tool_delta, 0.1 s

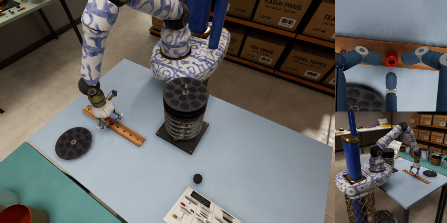R -296 707 448, 1 100 1, 56 1 -83, 33, tips 0 -24 133, 22 12 133, -21 12 133. Base. Camera 1515, -2 82 58, 100 3 0

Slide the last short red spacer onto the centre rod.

R500500510500500500492t500502500i495498500m505497500 B500500500
